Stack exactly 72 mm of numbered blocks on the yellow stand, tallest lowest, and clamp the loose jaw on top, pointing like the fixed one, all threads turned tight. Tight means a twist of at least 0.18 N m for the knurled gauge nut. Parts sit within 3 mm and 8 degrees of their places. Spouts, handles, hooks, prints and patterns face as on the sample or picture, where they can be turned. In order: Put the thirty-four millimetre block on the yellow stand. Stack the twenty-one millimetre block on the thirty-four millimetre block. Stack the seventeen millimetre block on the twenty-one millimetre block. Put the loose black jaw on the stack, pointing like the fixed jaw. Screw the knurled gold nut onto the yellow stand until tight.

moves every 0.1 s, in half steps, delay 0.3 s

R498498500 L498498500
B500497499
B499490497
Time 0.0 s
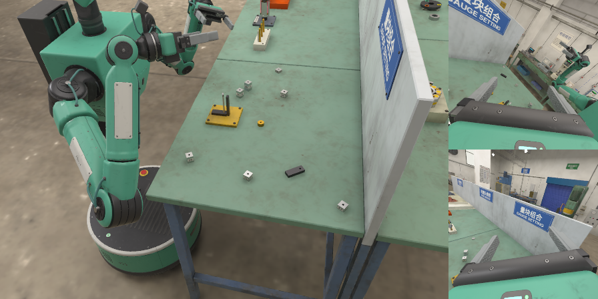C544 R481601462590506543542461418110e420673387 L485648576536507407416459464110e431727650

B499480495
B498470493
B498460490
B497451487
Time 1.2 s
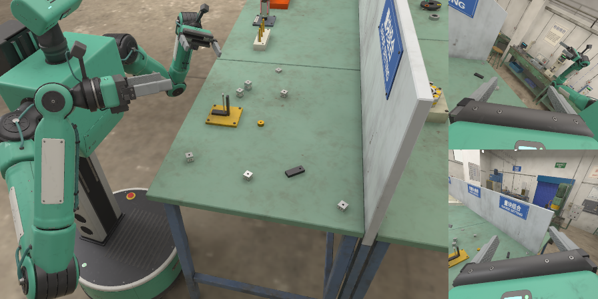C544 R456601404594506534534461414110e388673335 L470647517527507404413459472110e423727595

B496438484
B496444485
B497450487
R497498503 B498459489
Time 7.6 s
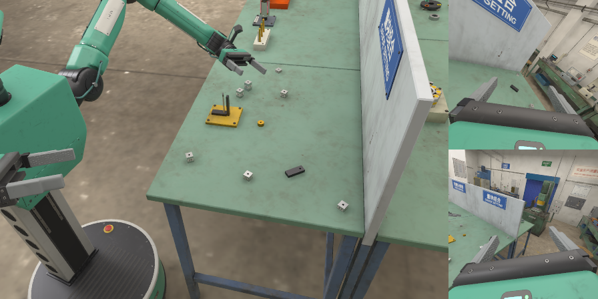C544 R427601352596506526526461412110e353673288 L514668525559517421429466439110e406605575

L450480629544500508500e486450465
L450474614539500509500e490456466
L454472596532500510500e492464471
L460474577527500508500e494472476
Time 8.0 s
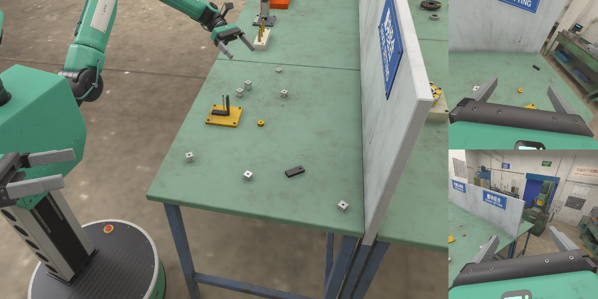C544 R427601352596506526526461412110e353673288 L503666561558549434430489430110e400588565

L468478554521500506500e496480481
L477486536513500505500
L488490519507500503500
L493496506
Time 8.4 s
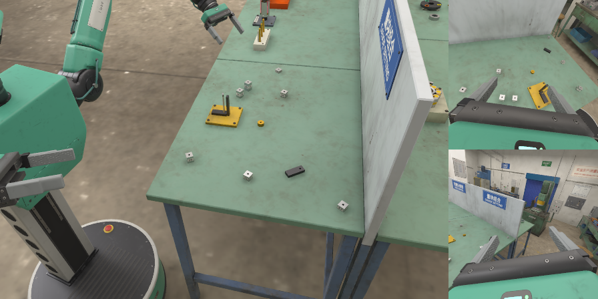C544 R427601352596506526526461412110e353673288 L495660578554564446430499429110e398582560

hold
hold
hold
hold
hold
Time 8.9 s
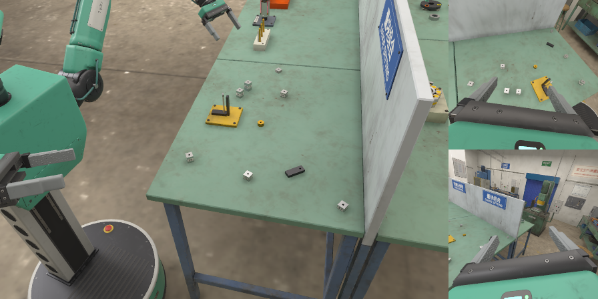C544 R427601352596506526526461412110e353673288 L494659581553567448430500429110e398581559

L495496496
hold
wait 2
L499512497500500500460
L501532496500500500460
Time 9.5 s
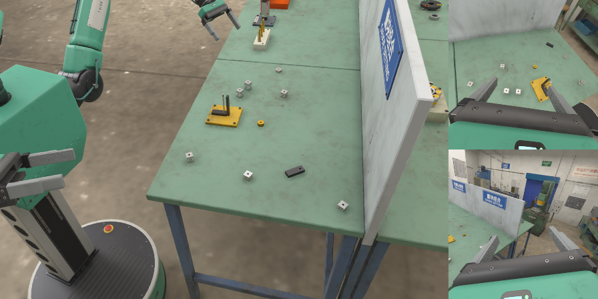C544 R427601352596506526526461412110e353673288 L493659581553567448430500429110e397580559

L505558493500500500460
L505578491500500500464e535524509
L506590490
L508596490
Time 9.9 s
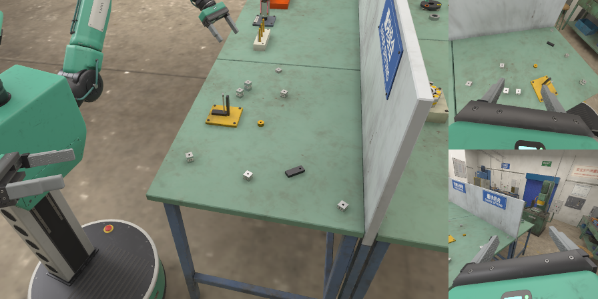C544 R427601352596506526526461412110e353673288 L494666580553567448430500429061e399583561

L509602488
L508602490e544548519
L506596490500498500500e543548517
L506590490e533552521
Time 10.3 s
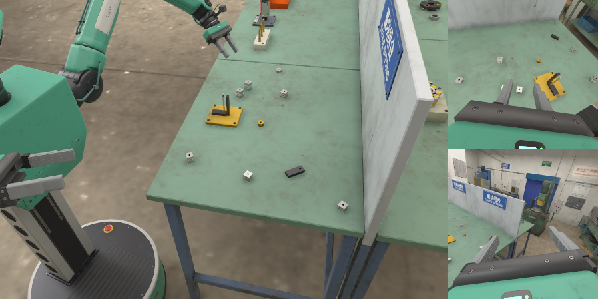C544 R427601352596506526526461412110e353673288 L496686578553567447430500429044e406592566

L505574491e519550522
L504556495e512540518
L501538496
L500522496
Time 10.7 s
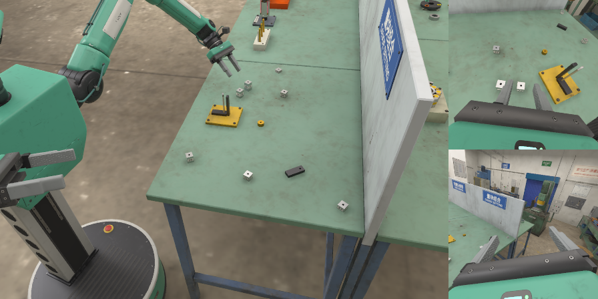C544 R427601352596506526526461412110e353673288 L498705576553567448430500428044e413602570

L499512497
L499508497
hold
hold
